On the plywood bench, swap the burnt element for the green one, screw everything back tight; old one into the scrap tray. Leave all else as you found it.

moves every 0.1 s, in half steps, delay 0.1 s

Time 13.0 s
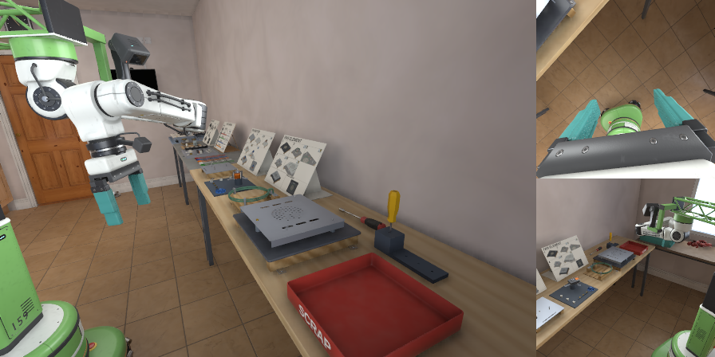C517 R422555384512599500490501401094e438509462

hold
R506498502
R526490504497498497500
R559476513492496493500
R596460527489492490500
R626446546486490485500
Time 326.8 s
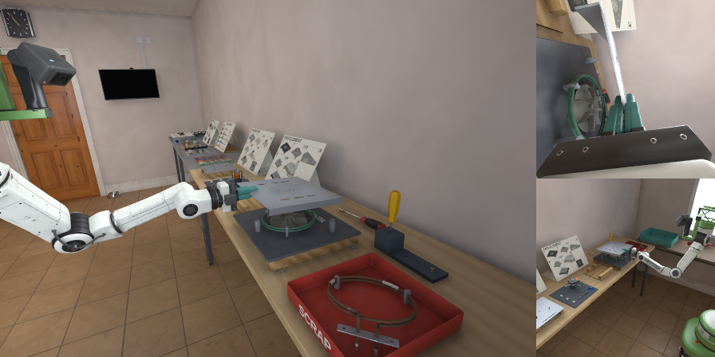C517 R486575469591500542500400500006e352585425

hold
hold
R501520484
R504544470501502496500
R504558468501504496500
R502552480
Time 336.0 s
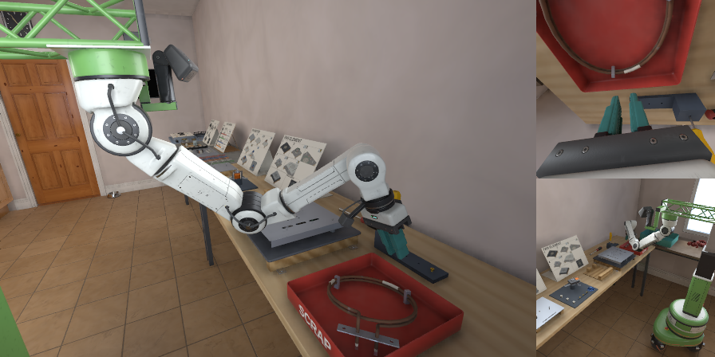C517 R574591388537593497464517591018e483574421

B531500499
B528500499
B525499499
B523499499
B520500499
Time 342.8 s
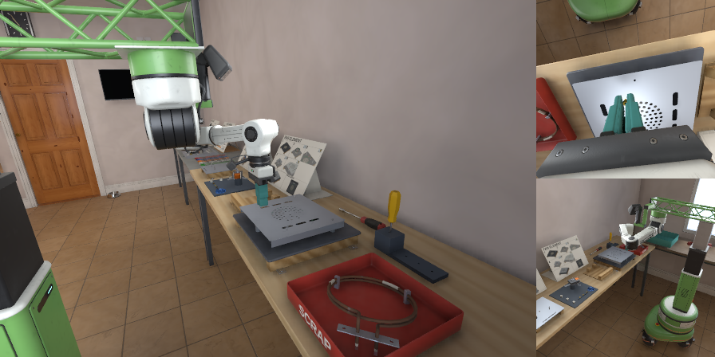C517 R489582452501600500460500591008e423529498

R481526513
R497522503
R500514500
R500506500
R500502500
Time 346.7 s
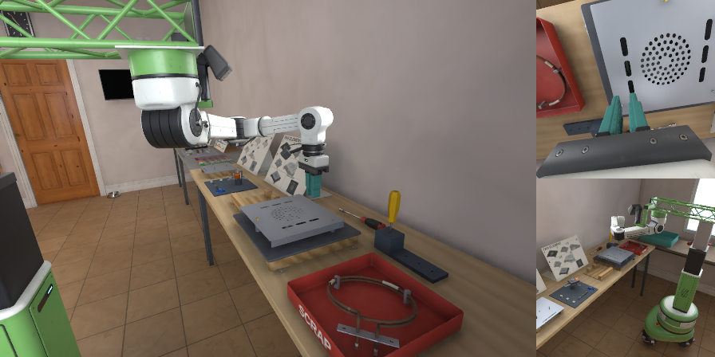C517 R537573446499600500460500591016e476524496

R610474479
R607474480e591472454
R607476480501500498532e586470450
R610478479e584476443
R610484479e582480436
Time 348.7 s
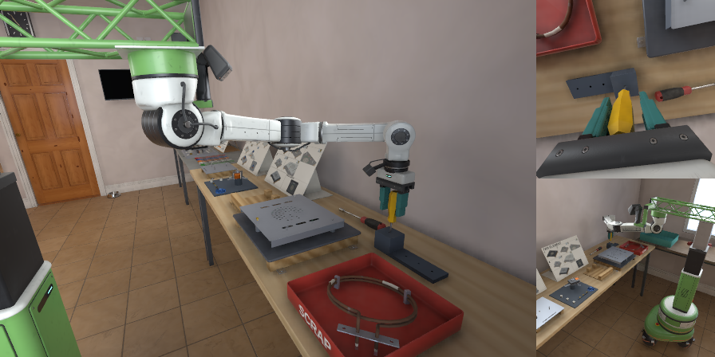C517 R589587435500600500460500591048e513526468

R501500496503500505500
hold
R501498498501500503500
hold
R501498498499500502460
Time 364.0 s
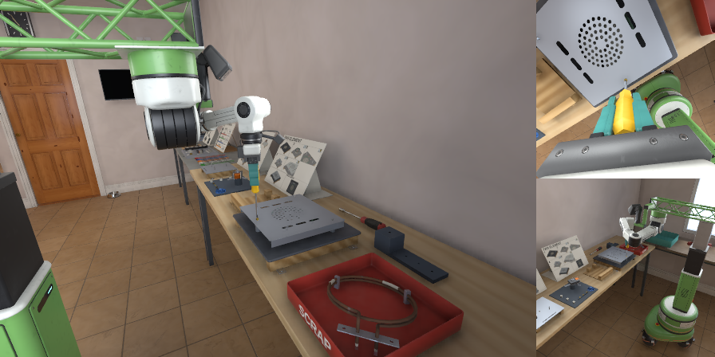C517 R485564455500600500522500402026e417520498

R498498499500382500500e498494499
R498500499500382500500
R500500500500382500500
R500500500500380500500e498494499
R500500500502380501500
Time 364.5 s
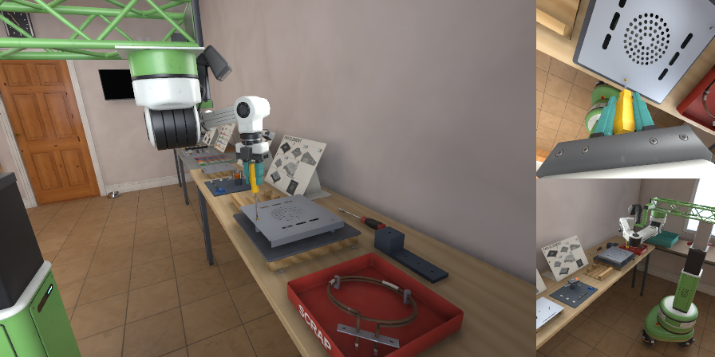C517 R485564455500600499593500464026e416520498

R498500499502382501500
R499498497500382500500
R501498498500382500500e499494502
R500500500500382500500
R500500500500380500500
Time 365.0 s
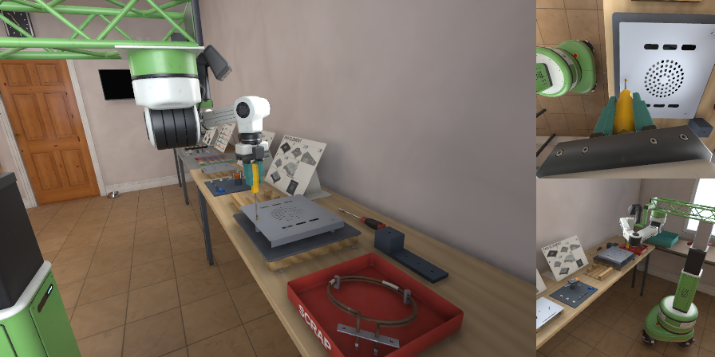C517 R485564455500600500575500566026e416519498

R500500500501380498500e501512498
R501500498500382500500
R501500498500382500500
R500498500500380500500
R500498500500380500500
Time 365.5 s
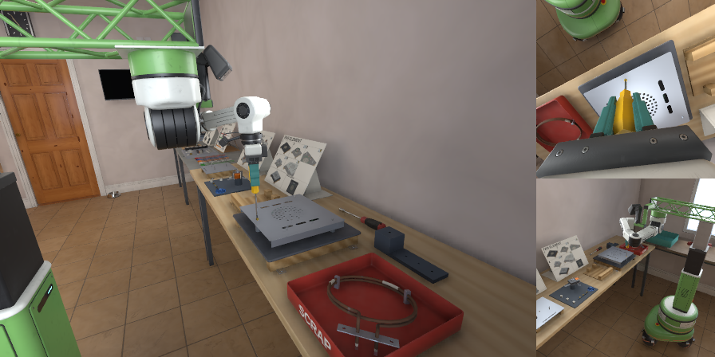C517 R485565455500600500475500597026e416520498

R500500500500382500500e502496501
R500500500500382500500
R500498500500382500500
R500498500501380498500e498496499
R500500500501380498500
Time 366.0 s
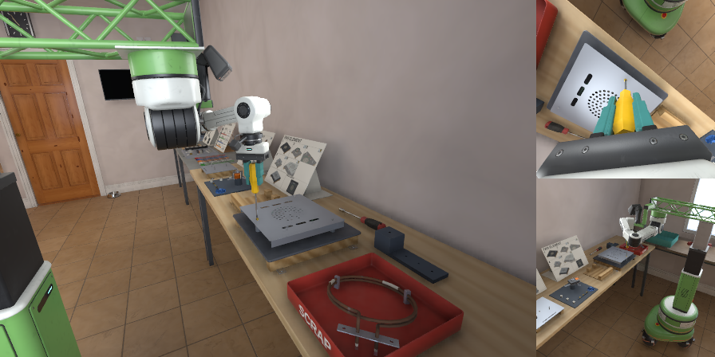C517 R485565455500600500402500522026e417520498

R500502500500390500500
R500506500500436500500
R501510498500492500500
R501506498500552500500e497498501
R500506500500598500500
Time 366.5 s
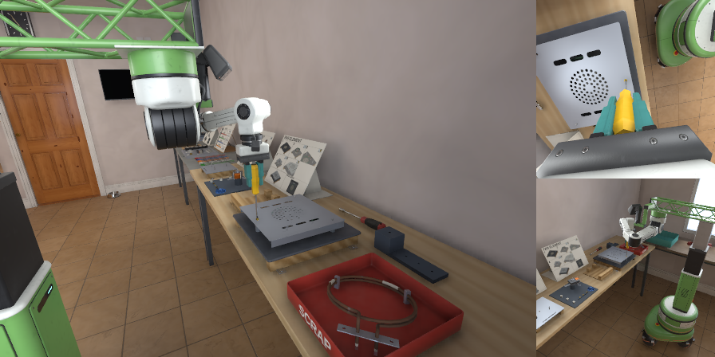C517 R485566455500600501405500468026e417520498

R500502500500618500500
R500502500500622500500
R500502500500622500500e501496498
R500502500500622500500
R500502500500622500500
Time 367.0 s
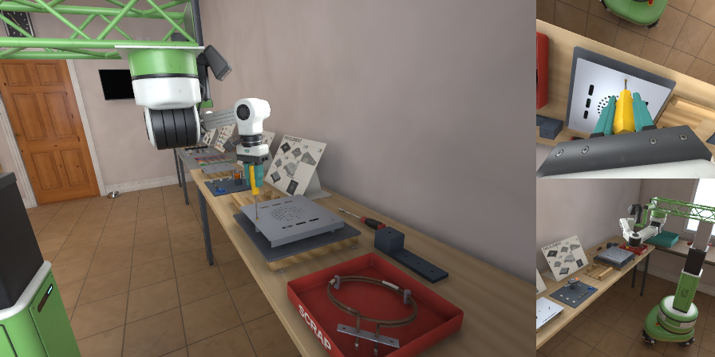C517 R485566455500600500435500576026e416520498

R500502500500622500500
R500502500500622500500e498498499
R500502500500624500500
R500502500500624500500
R500502500500622500500e496498501
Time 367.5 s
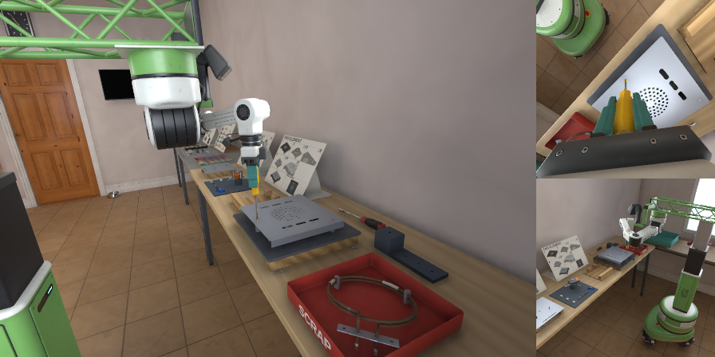C517 R485566455500600500529500596026e416520498

R500502500500622500500
R500502500500622500500
R500502500500622500500
R500502500500622500500e500498500
R500502500500622500500
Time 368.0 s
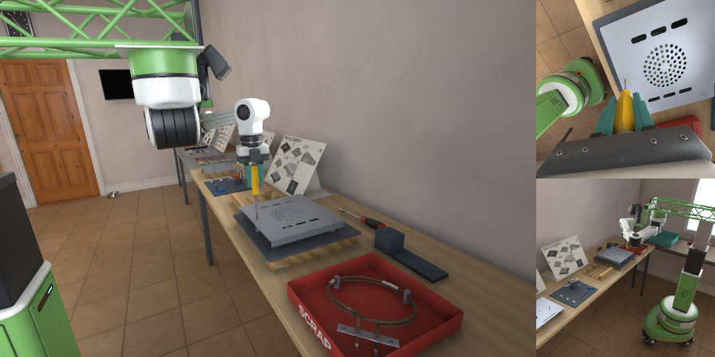C517 R485566455500600500600500505026e416519498

R500502500500622500500
R500502500500624500500e496500501
R500502500500624500500
R500502500500622500500
R500502500500622500500
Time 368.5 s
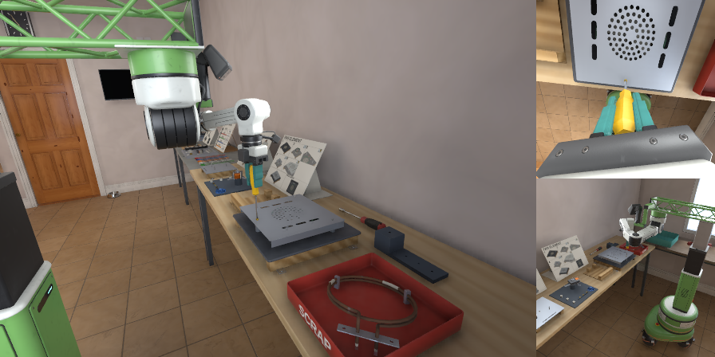C517 R485566455500600500557500418026e416519498

R500502500500622500500e500498500
R500502500500614500500
R500502500500572500500
R500502500500528500500
hold
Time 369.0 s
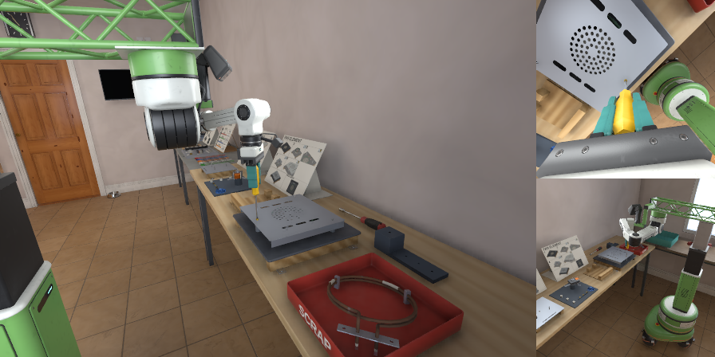C517 R485566455500600500474500403026e416519498

hold
R500494500500484500500
R500488500500464500500e502506501
R500490500500430500500e504510499
R500496500500400500500e504504499
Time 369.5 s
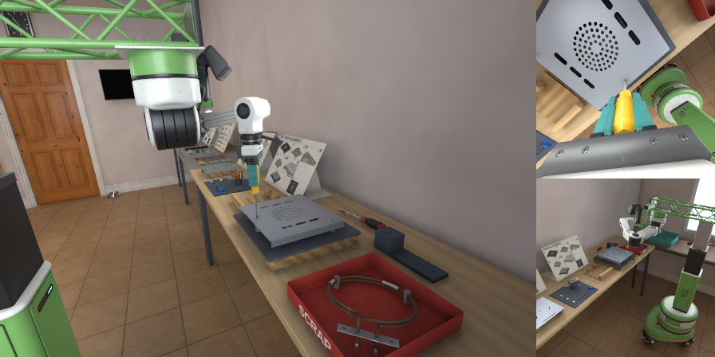C517 R485565455500600500492500400026e416519498

R500498500500384500500
R500498500500382500500
R500500500500382500500
R498500499500380500500e501494498
R498500499500380500500
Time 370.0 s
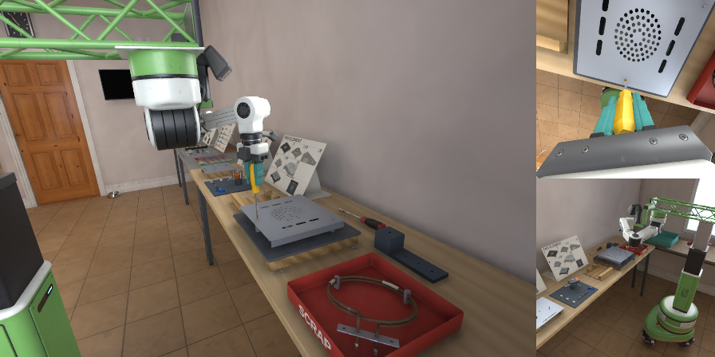C517 R485565455500600500583500444026e416521498

R498500499500382500500
R500500500500382500500e496496501
R500498500500382500500
R501498498500380500500
R501500498500380500500
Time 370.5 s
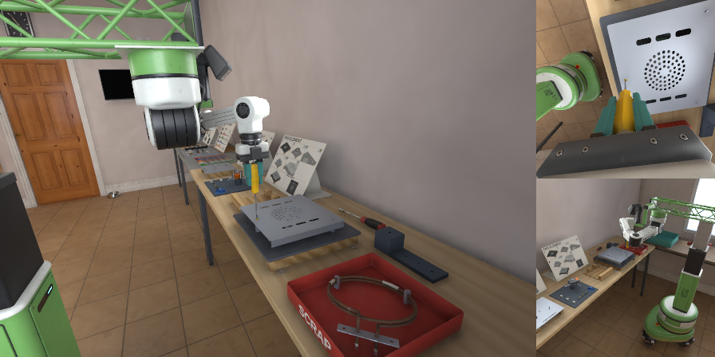C517 R485565455500600500587500549026e416519498

R501500498500382500500e502494501
R500500500500382500500
R500500500500382500500
R500500500500380500500e502494501
R500498500500380500500
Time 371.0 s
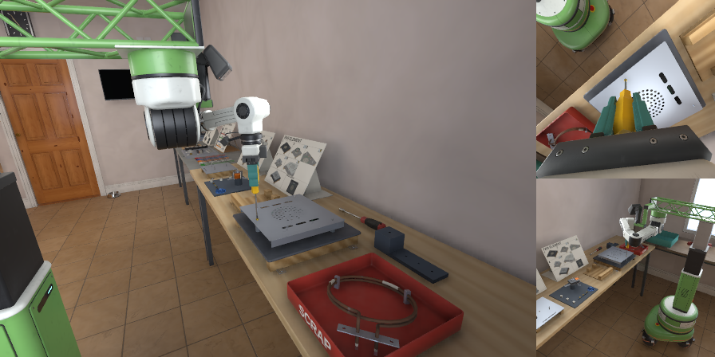C517 R485565455500600500496500600026e416519498

R500498500500382500500
R501498498500382500500
R501500498500382500500
R500500500500380500500e500514500
R500500500500380500500
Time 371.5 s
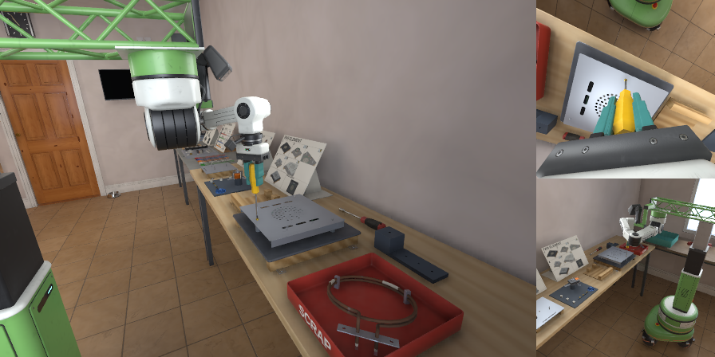C517 R485565455500600500409500542026e417519498

R500500500500382500500
R500500500500390500500
R500504500501436498500e496492499
R500510500501492498500e494484498
R500508500500552500500e496488501
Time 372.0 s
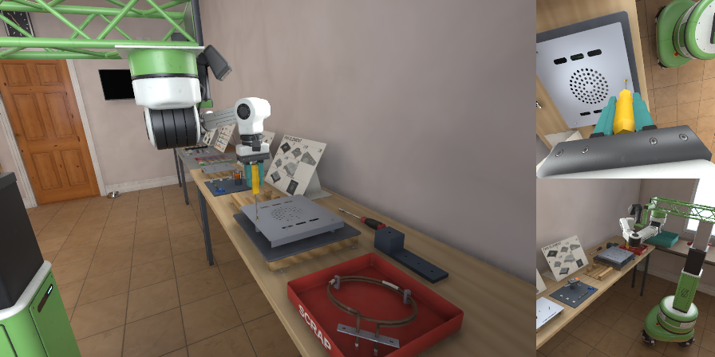C517 R485566455500600500407500462026e417520498

R500504500500596500500e498496499
R500502500500618500500
R500502500500622500500
R500502500500622500500e498500499
R498502499500624500500
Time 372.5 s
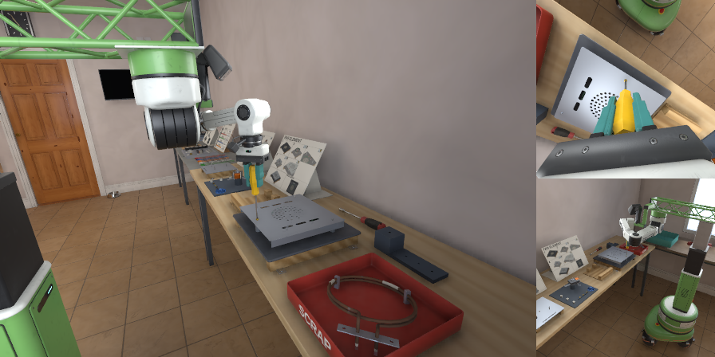C517 R485566455500600500413500550026e416519498

R498502499500624500500
R500502500500622500500e498498499
R500502500500622500500
R500502500500622500500
R500502500502622501500
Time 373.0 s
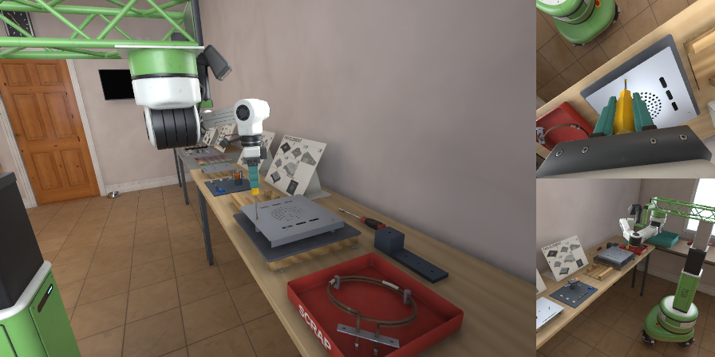C517 R485566455500600500507500600026e415518498

R500502500502622501500e499496502
R500502500500624500500
R500502500500624500500
R500502500500622500500
R500502500500622500500e500496500
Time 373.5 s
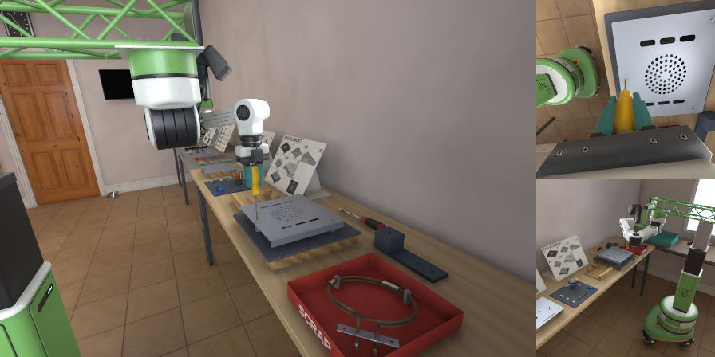C517 R485566455500600500593500537026e415518498

R500502500500622500500
R500502500500622500500
R500502500500622500500e500500500
R500502500500622500500
R500502500500624500500
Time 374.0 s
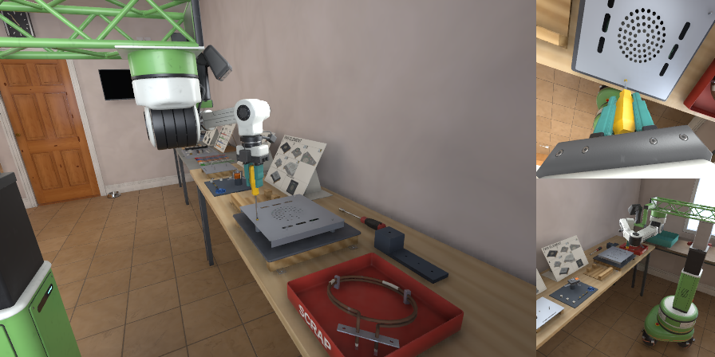C517 R485566455500600500567500425026e415518498

R500502500500624500500e504498499
R500502500500622500500e507510498
R500502500500614500500
R500502500500574500500
hold
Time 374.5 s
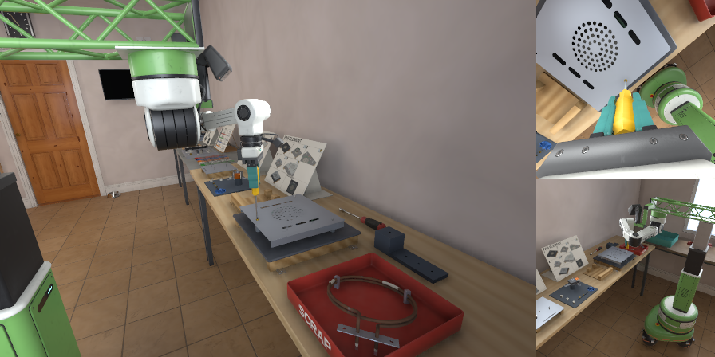C517 R485566455500600500479500402026e416519498

hold
hold
R500494500500486500500
R500488500500464500500
R500490500500430500500
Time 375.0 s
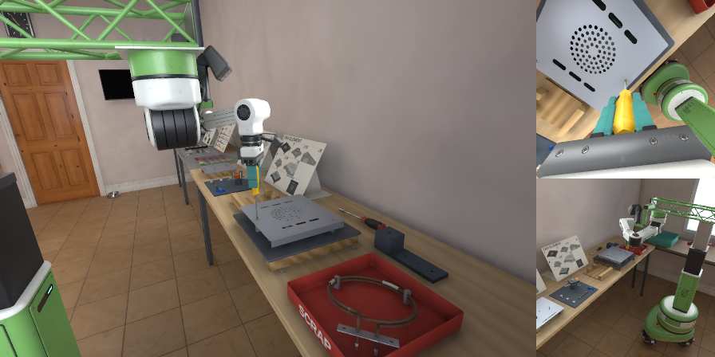C517 R485565455500600500486500401026e416519498

R500496500500400500500
R500498500500384500500
R500498500500382500500e503494499
R498500499500382500500
R498500499500382500500
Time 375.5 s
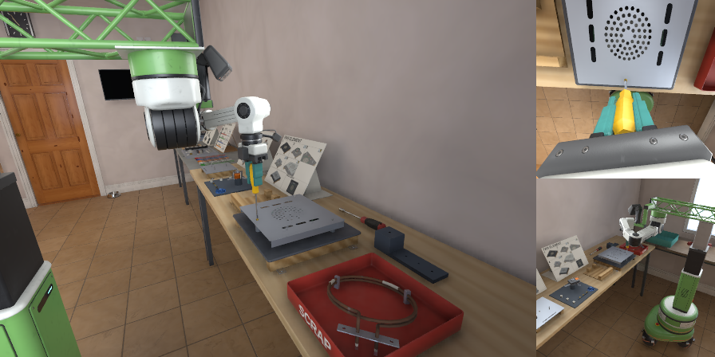C517 R485565455500600500577500436026e416519498

R498500499500380500500e501496498
R500500500500380500500
R500500500500382500500
R501498498500382500500e499494502
R501498498500382500500
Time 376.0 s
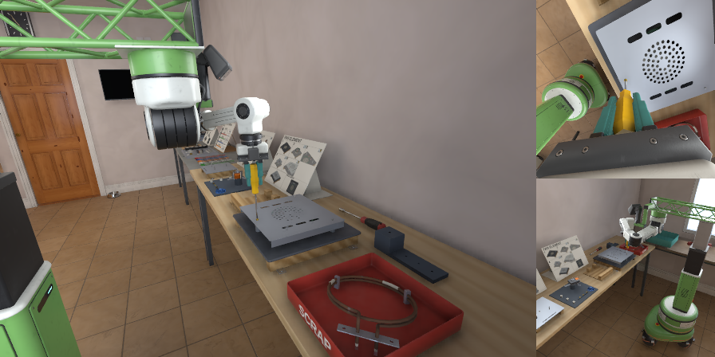C517 R485565455500600500596500529026e415519498

R498500499500382500500
R500500500500380500500e504512499
R501498498500380500500
R501500498500382500500
R498500499500382500500
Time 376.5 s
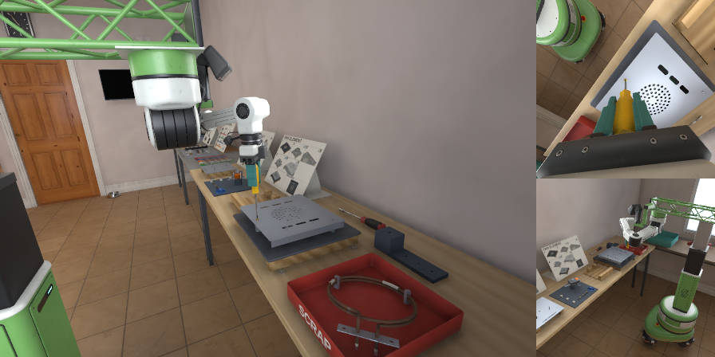C517 R485565455500600500507500600026e416520498

R500500500500380500500
R500500500500380500500
R501500498500382500500e504496501
R500498500500382500500
R500498500500382500500
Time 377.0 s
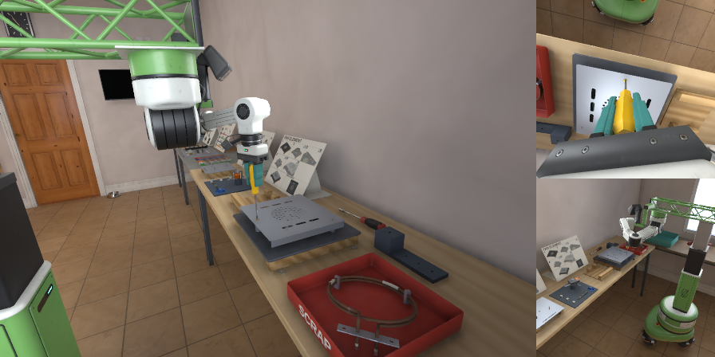C517 R485565455500600501421499561026e416520498

R500500500501380498500e496498501
R500500500501380498500
R500500500500390500500
R502506501498436499500
R500510500500492500500
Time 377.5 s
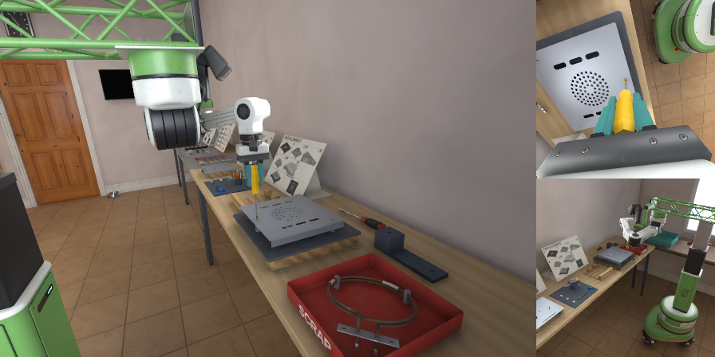C517 R485566455499600500407500464026e416520498

R500506500500552500500
R500504500500598500500e498494499
R500502500500618500500
R499502497500622500500
R501502498500622500500
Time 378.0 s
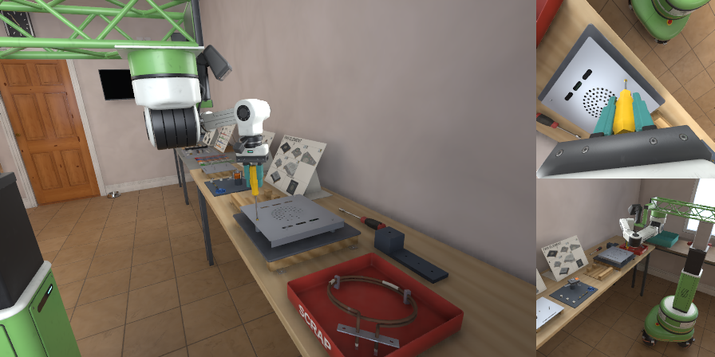C517 R485567455500600500408500540026e416520498

R500502500500624500500e498498499
R500502500500624500500
R498502499500622500500
R498502499500622500500e496498499
R498502499500624500500
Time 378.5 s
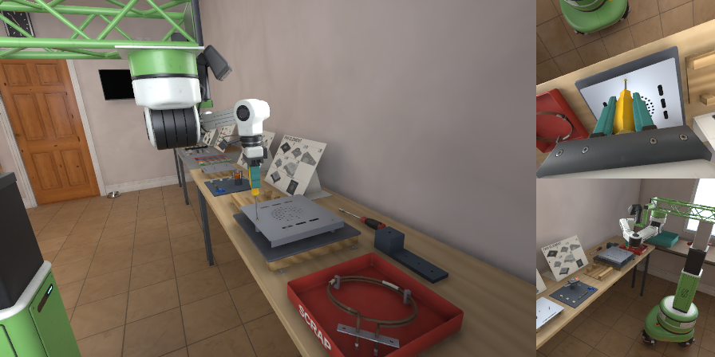C517 R485567455500600500485500599026e416520498

R500502500500624500500
R500502500502622501500e499496502
R500502500502622501500
R500502500500622500500
R500502500500622500500e498498499
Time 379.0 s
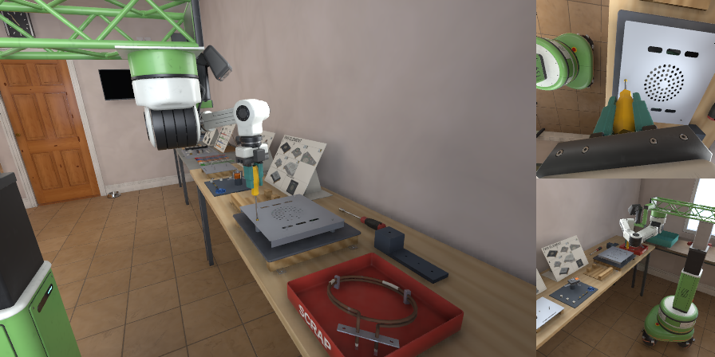C517 R485567455500600500582500557026e415519498

R500502500500624500500
R500502500500624500500
R500502500500622500500
R500502500500622500500e504496499
R500502500502622501500
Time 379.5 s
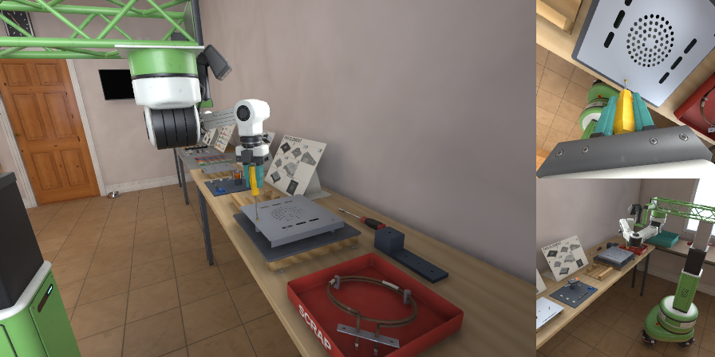C517 R485567455500600500587500451026e415519498

R500502500500622500500
R500502500500620500500e500498500
R500502500500620500500
R500502500500614500500
R500502500500572500500
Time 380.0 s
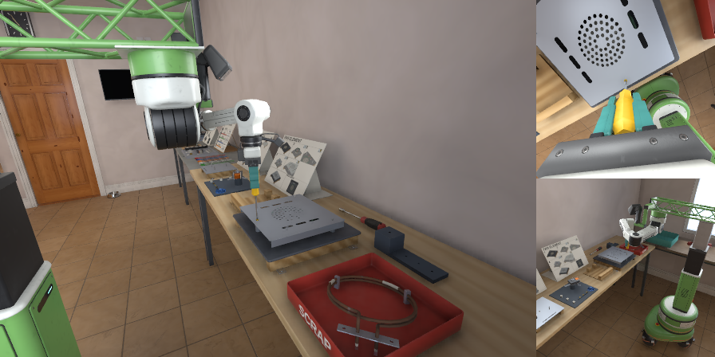C517 R485567455500600500485500401026e415518498

R500502500500528500500
hold
hold
R500494500500486500500e504508499
R500488500500466500500
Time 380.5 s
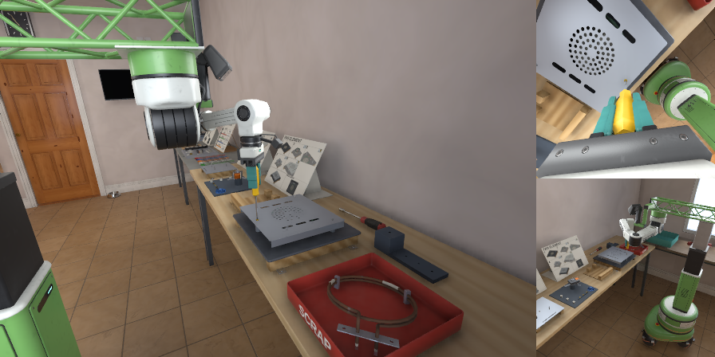C517 R485567455500600500475500403026e415519498

R500488500500438500500
R500492500500414500500
R500500500500404500500
R500500500500404500500
R498500499500402500500
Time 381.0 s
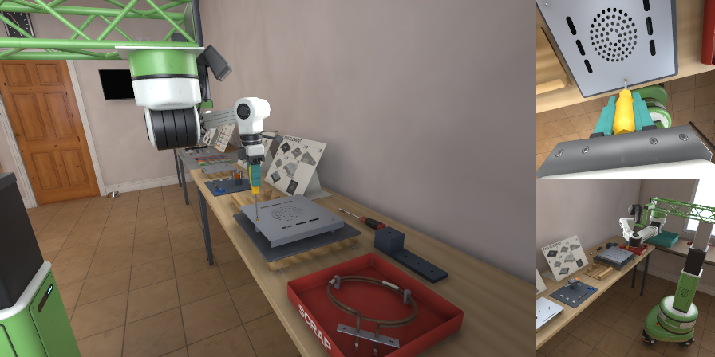C517 R485565455500600500541500409026e416520498

R500502500500410500500e503494499
R500506500500448500500e498488499
R500510500500496500500e498484499
R500508500500544500500e503490499
R500502500502578501500e501494503
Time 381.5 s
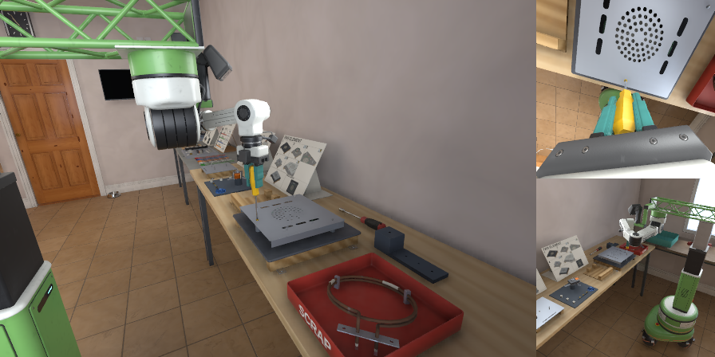C517 R485567455500600499575500434026e415518498

R500502500502594501500
R500502500500594500500e503516499
R500502500500562500500
hold
R500502500500510500500
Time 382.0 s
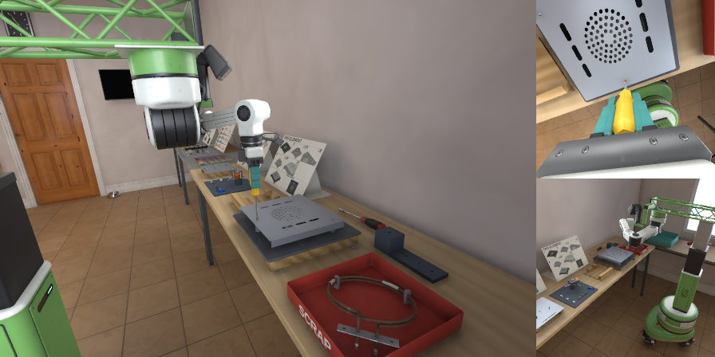C517 R485567455500600500522500402026e416519498

hold
hold
R500502500500486500500
R500500500500470500500e497490501
R500486500500476500500e506496500
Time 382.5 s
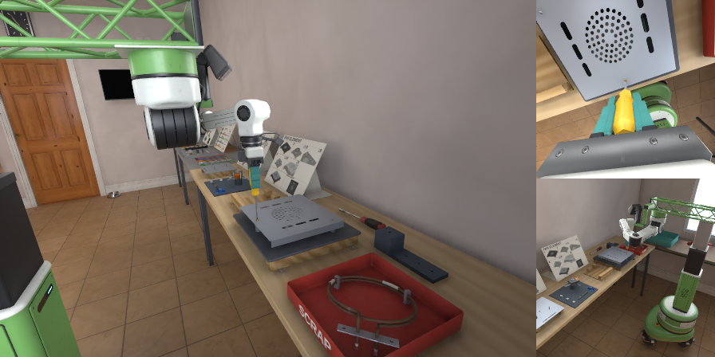C517 R485567455500600500528500404026e416519498

R504468499500490500500e516514503
R534466492e563520512
R566474486e603518519
R590486481e625508518
R599496480
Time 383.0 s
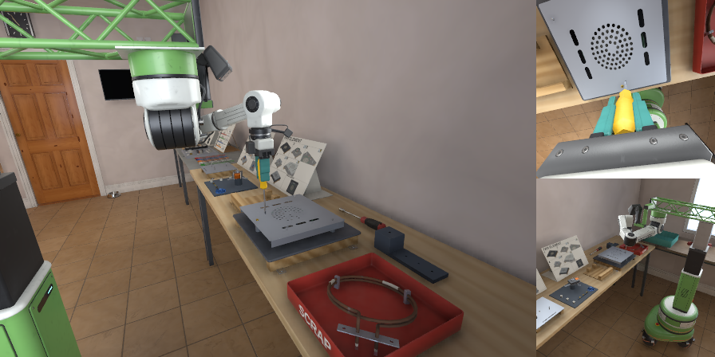C517 R495560453499600499535500406026e427522500

R602500479
R604500479e611502494
R604498479501498498500e607504487
R604500479
R604500479
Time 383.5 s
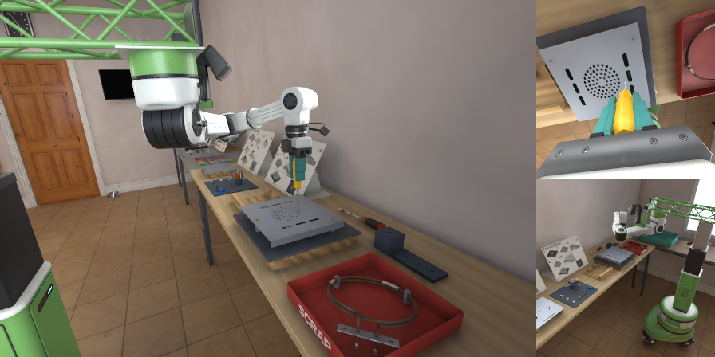C517 R522560448499600500536500407026e459522500

R604500479
R604498479e588470470
R604498479e582452468
R603498481e580448463
R603500481e577466458
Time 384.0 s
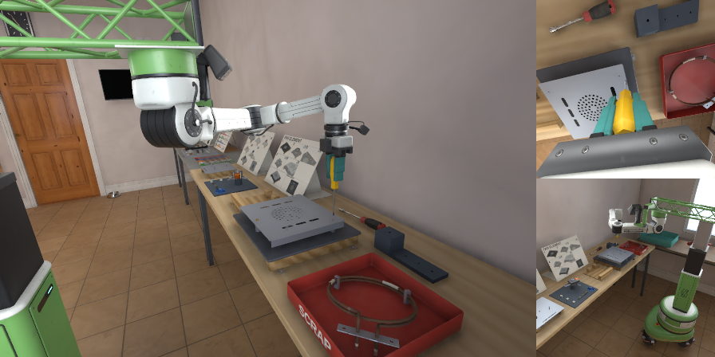C517 R553560442499600500536500407026e488513491

R603500481501498498500e577482452
R604498479e577488445
R606498480e574492440
R600502482e569494438
R585512486e556498445
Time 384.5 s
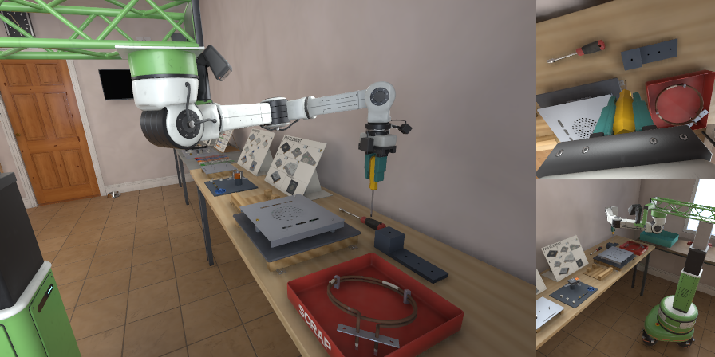C517 R578560437499600500537500407026e505510479

R564522490
R535526497
R513524500
R501516503
R499510502
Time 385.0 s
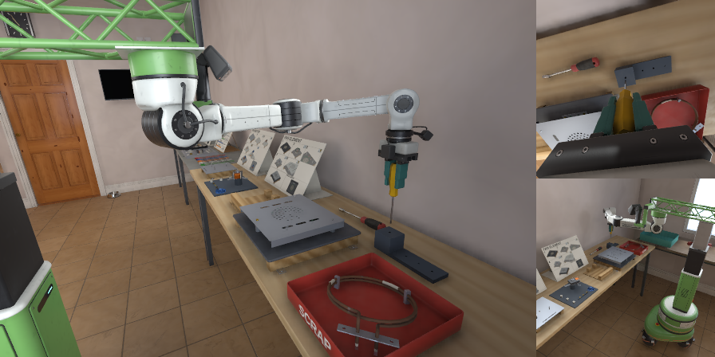C517 R589566435499600500537500407026e514512469

hold
hold
R500500500
hold
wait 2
R500516500
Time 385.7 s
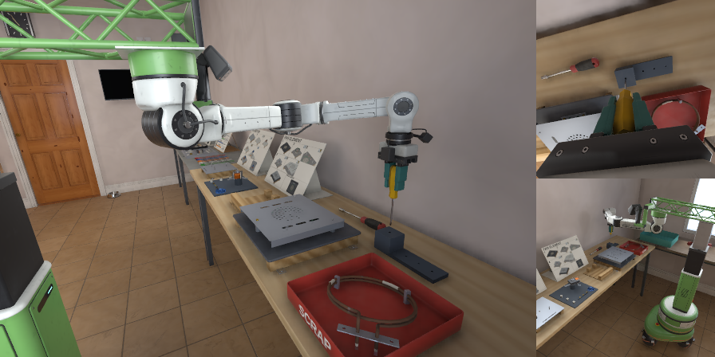C517 R589567435500600500537500407026e514513470

R498532499
R498536499
R499528502
R499524502
R500520500
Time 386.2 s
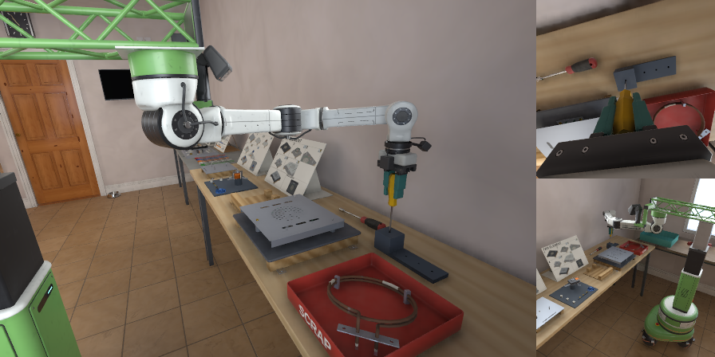C517 R589574435499600500537500407026e514517469

R500512500
hold
hold
hold
R498516499
R498532499e498514499
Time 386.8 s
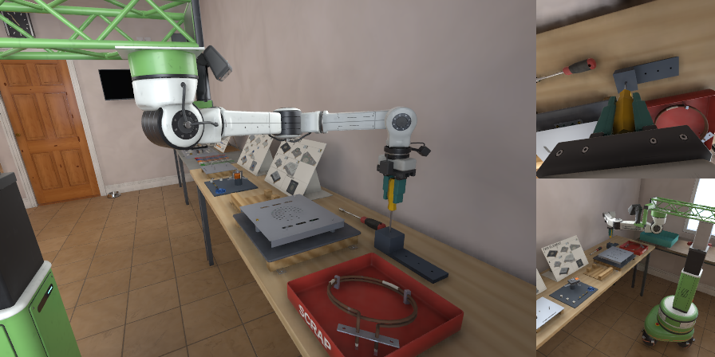C517 R589577435500600500537500407026e514520469

R500538500e499516497
R500532500e499516497
R498526499e501512498
R500516500500500500517
R500506500
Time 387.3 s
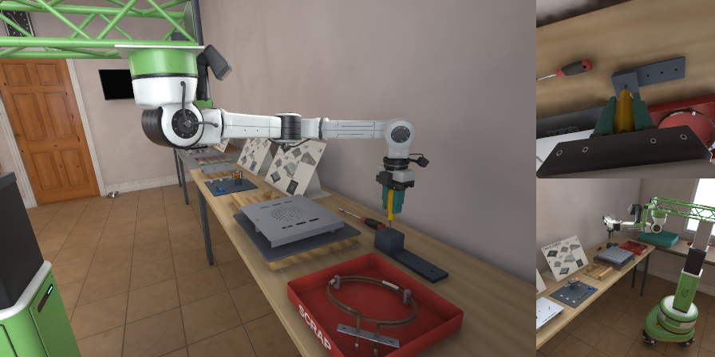C517 R589586435499600500537500407026e514523469

hold
hold
hold
hold
hold
